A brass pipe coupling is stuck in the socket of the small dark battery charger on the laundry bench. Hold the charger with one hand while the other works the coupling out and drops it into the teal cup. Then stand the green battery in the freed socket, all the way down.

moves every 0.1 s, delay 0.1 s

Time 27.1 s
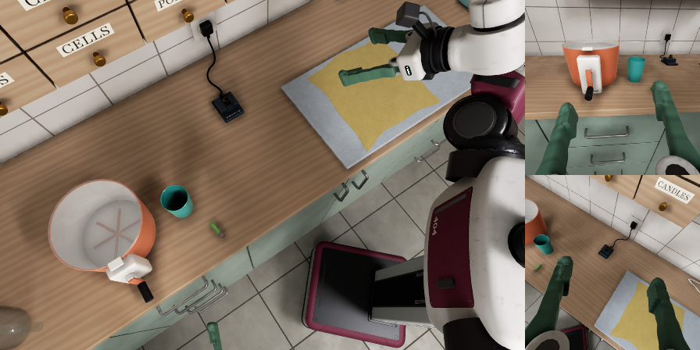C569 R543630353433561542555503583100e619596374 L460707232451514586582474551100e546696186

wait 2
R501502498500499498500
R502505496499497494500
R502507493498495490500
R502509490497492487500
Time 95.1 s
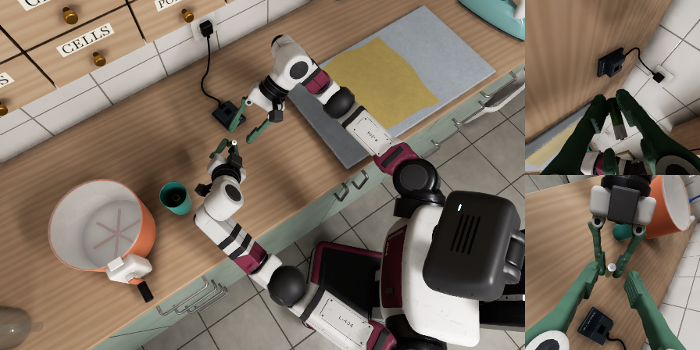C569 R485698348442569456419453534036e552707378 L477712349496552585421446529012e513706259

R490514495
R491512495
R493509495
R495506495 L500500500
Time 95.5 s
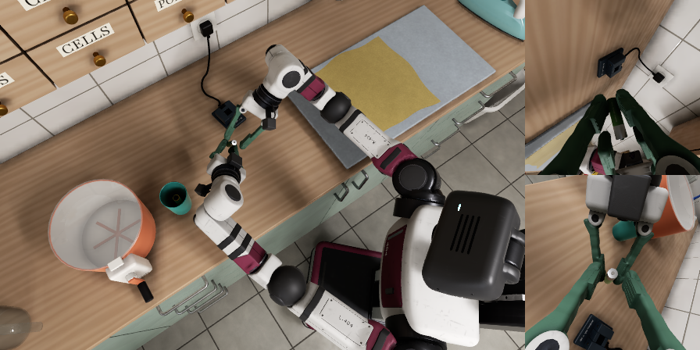C569 R481703346442569456419453534030e550711376 L476712349496552585421446529012e513706259

R498503497
hold
R500500500
R500500500500500500476
hold
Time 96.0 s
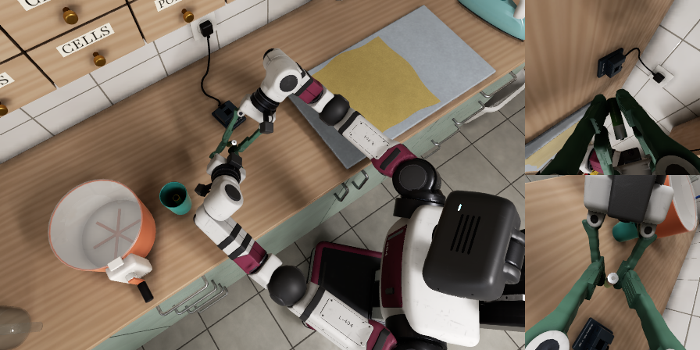C569 R480704346442569456419452534030e549712375 L476712349496552585421446529012e513706259

hold
hold
hold
hold
hold
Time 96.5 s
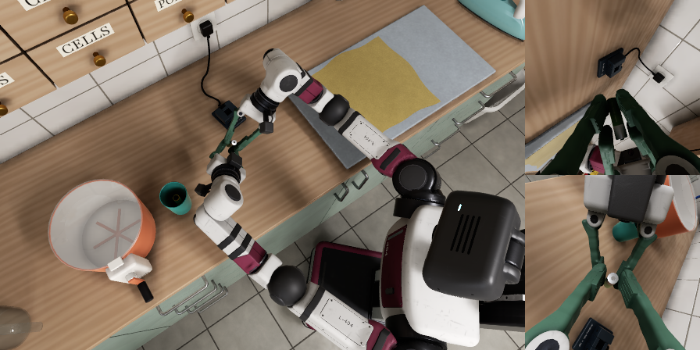C569 R480704346442569456419453534014e549712375 L476712349496552585421446529012e513706259

hold
hold
hold
hold
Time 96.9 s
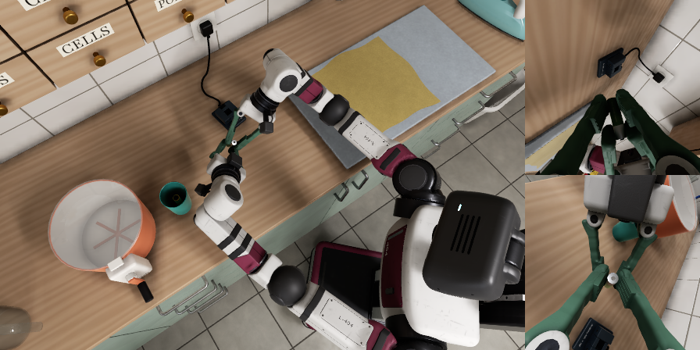C569 R480704346442569456419452534012e549712375 L476712349496552585421446529012e513706259

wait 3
R500499500
hold
hold
L500500499500500500522
hold
R501499500
hold
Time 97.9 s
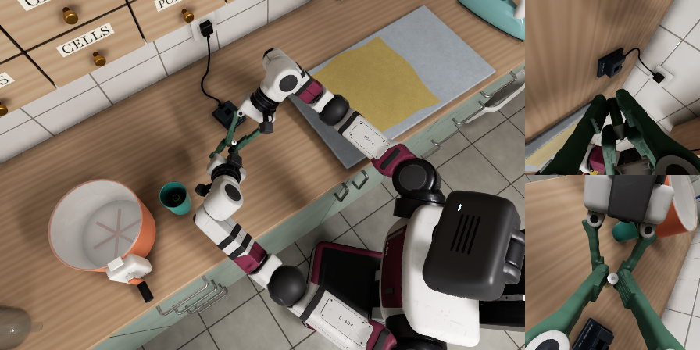C569 R480704346442569456419453533012e549712375 L476712349496552585421447529012e513706259

hold
hold
hold
hold
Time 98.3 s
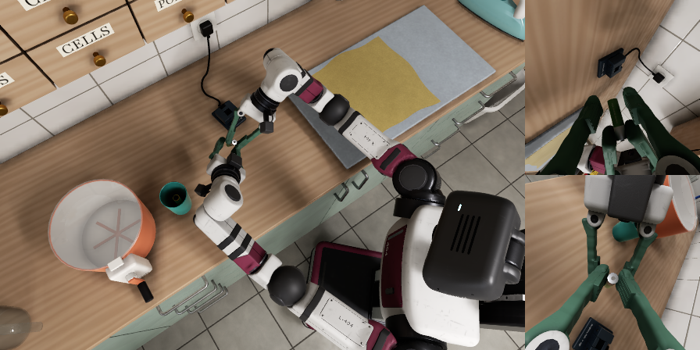C569 R480704346442569456419452534012e549712375 L476712349496552585421447529034e513706259

R500500501 L501499499
R500500506 L501493490
R499500512500501500500 L501487480
R498500517498504498500 L501482472
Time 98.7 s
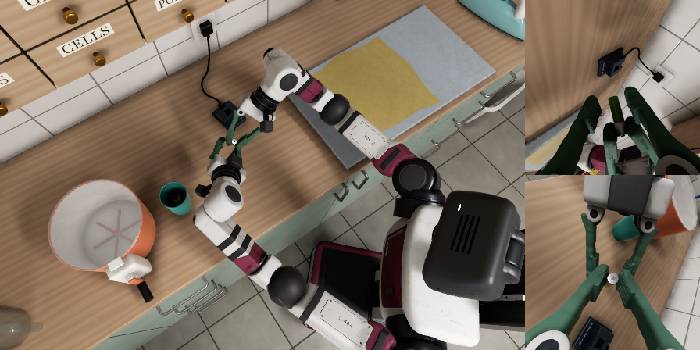C569 R480704347442569456419453533012e550712376 L477711347496552585421446529034e512707258

R497500520495508496500 L502479468
R496502525493512495500 L502478470
R494504529492514495500 L502480474
R493505531492515494500 L502483480
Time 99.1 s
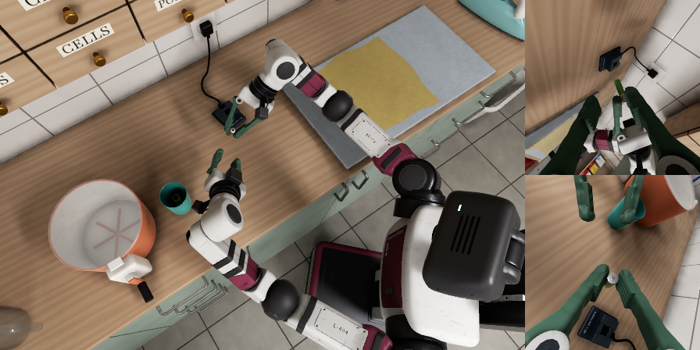C569 R478705358440569458421461548012e553709378 L477701333495552585421446528034e508710249

R493506532492515494500 L501487485
R493507532492516494500 L500492492
R493507531491516494500
R493507529491516495500
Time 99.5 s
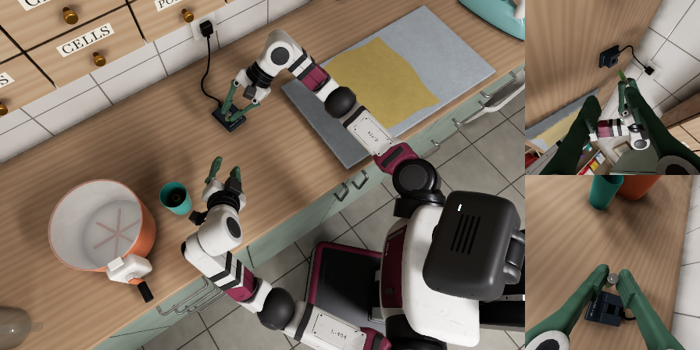C569 R475708372438569463432477570012e553707379 L477696327496552585421446529034e507709247

R494509527492515495500 L500500500
R495510524492514495500
R496511519493512495500
R497512513494510495500
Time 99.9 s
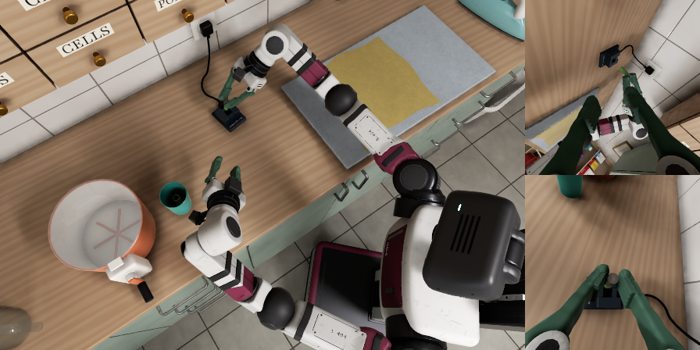C569 R473711382436569467446490584012e553705379 L477696327496552585421446529034e507709247

R498513508494508495500
R500515503496505497500
R500514500
R500508500
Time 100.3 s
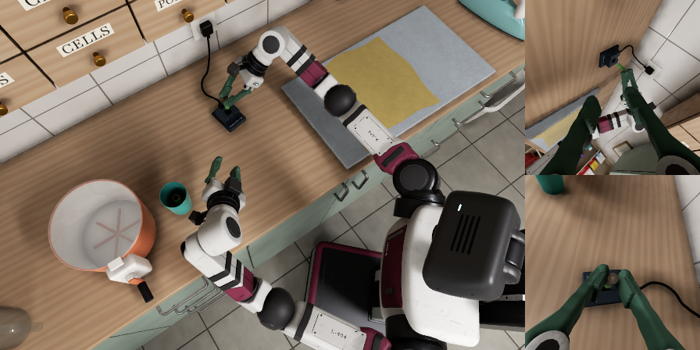C569 R472718386437571469457501590012e553707379 L477696327496552585421446529034e507709247

hold
R501500499
hold
hold
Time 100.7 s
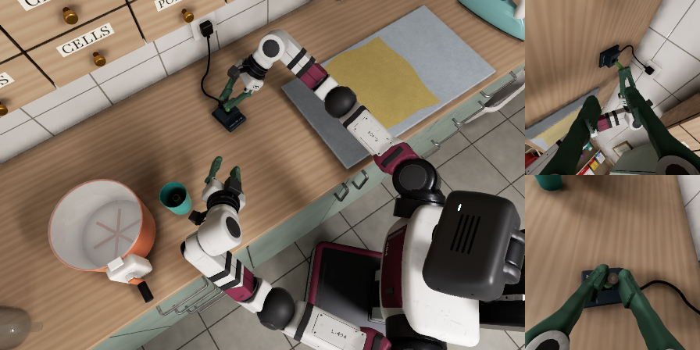C569 R472720386437571469457501590012e553708379 L477696327496552585421446529034e507709247

R500500500
R500502500
R500505500
R500506500
R500505499
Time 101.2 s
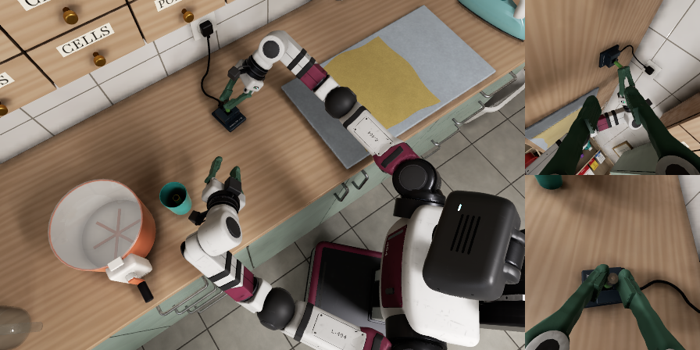C569 R472721386437571469456501590012e554709379 L477696327496552585421446529034e507709247

R500505499
R500505500
R500505500
R500505500
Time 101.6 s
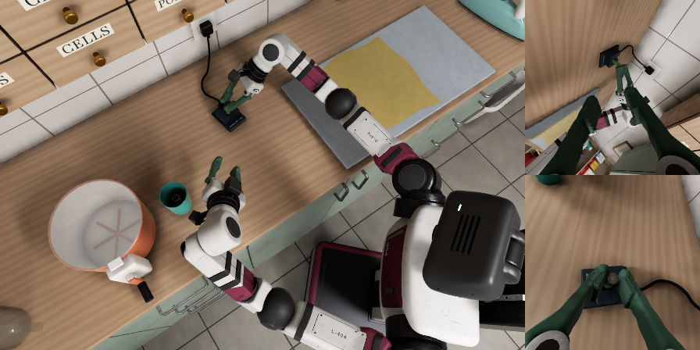C569 R472723386437571469456501590012e554710379 L477696327496552585421446529034e507709247

R501505500
R501505500
R500505500
R500506500
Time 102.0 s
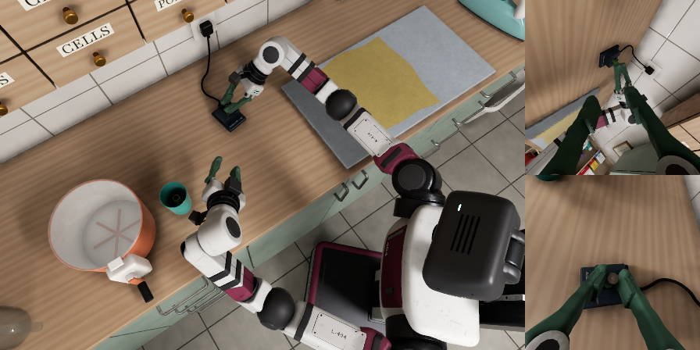C569 R472726386437571469456501590012e555712379 L477696327496552585421446529034e507709247

R500506500
R500505499
hold
R500503500500500499500
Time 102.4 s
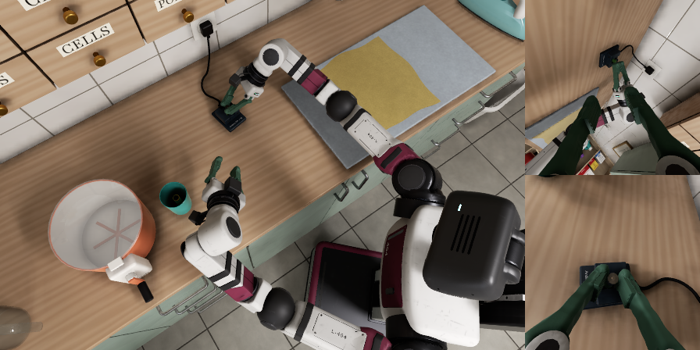C569 R472728386436570469457501590012e555713379 L478696327496552585421446529034e507709247

hold
hold
R500502500
R500501500500500499524
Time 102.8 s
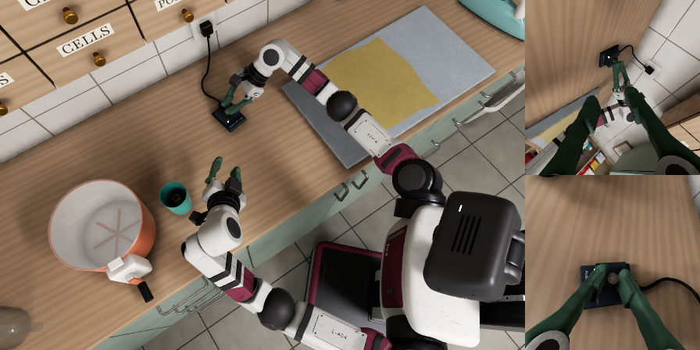C569 R472728386437571469457501590012e555713379 L478696327496552585421446529034e507709247

hold
hold
hold
hold
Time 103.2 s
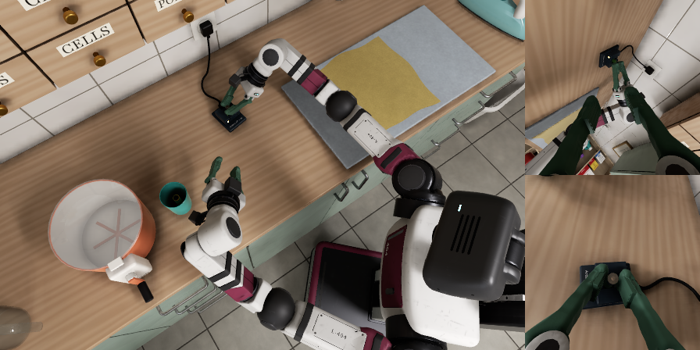C569 R472728386437571469457501590022e555713379 L477696327496552585421446529034e507709247

hold
hold
hold
R500498500
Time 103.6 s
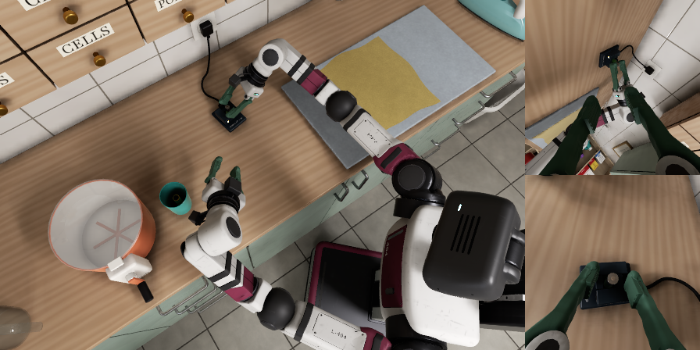C569 R472728386437571469456501590036e555713379 L477696327496552585421446529034e507709247

R503491502
R507482504
R513472506
R517467507
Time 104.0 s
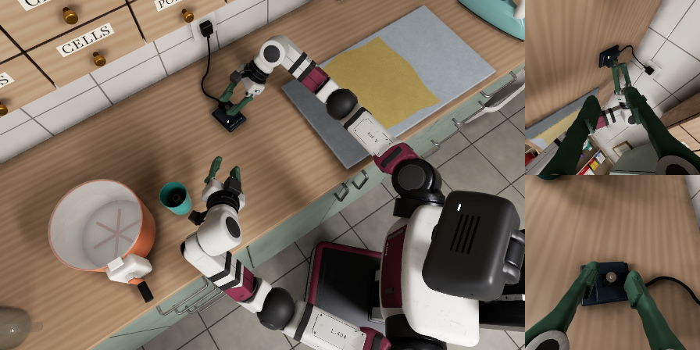C569 R473724387437571469456501590036e555711380 L477696327496552585421447529034e507709247

R520466509
R520469510
R518474509
R514480506
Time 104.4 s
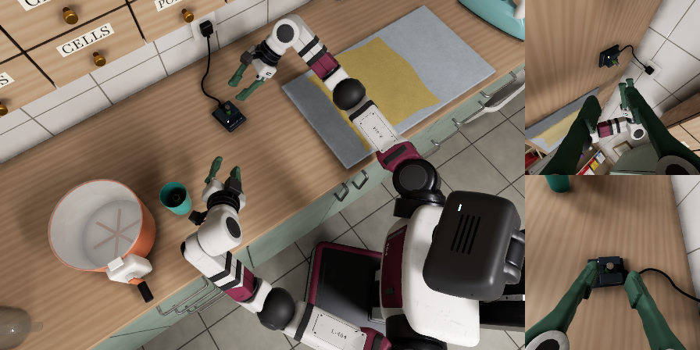C569 R482709391437571469457501590036e559703383 L477696327496552585421446529034e507709247

R508489503
R502496501
hold
hold
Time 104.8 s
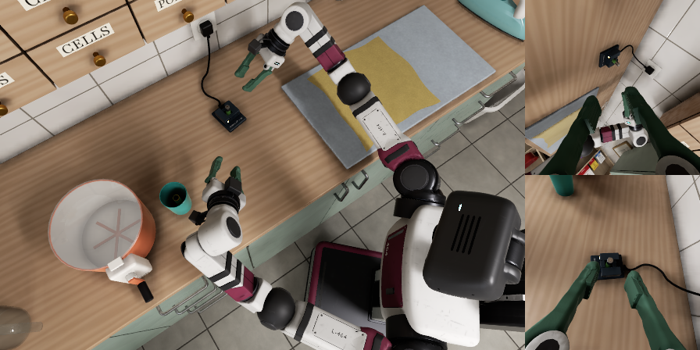C569 R486704393437571469457501590036e561699383 L477696327496552585421446529034e507709247

hold
hold
hold
hold
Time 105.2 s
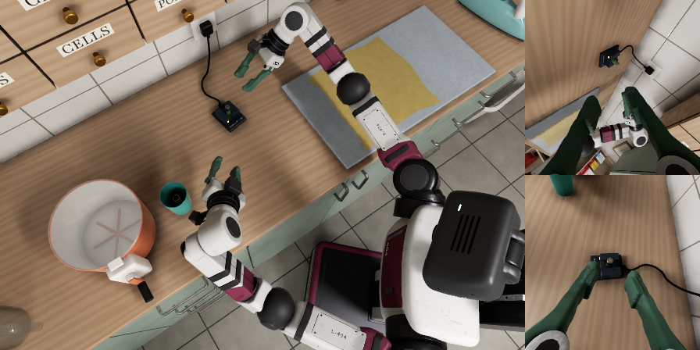C569 R486704393437571469457501590036e560699383 L477696327496552585421446529034e507709247

hold
hold
hold
hold
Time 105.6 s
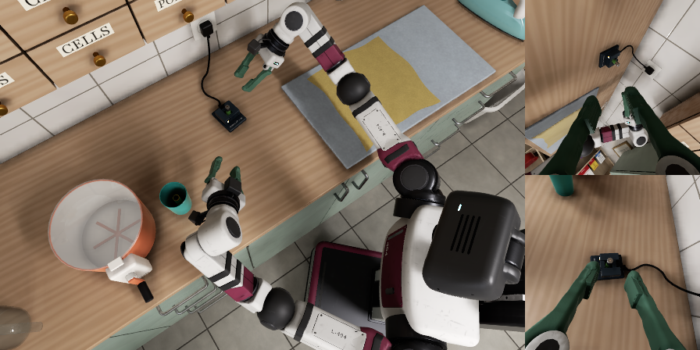C569 R486704393437571469456501590036e560699383 L477696327496552585421446529034e507709247

hold
R500500500
hold
hold
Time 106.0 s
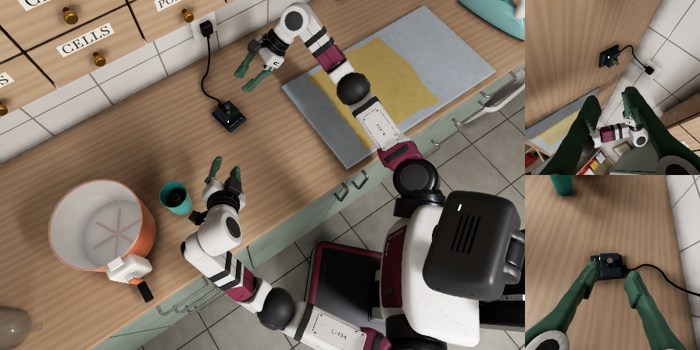C569 R486704393437571469456501590036e560699383 L477696327496552585421446529034e507709247

hold
hold
hold
hold
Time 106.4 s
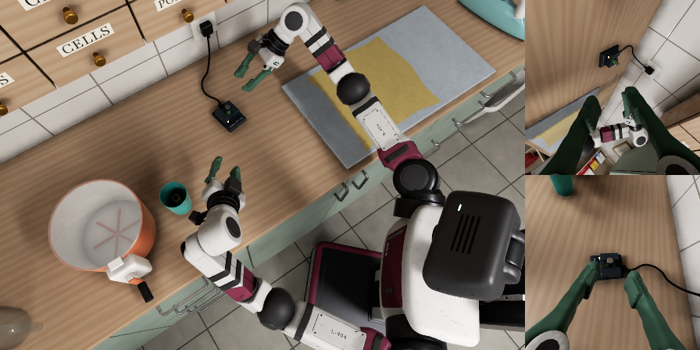C569 R486704393437571469457501590036e560699383 L477696327496552585421446529034e507709247

done
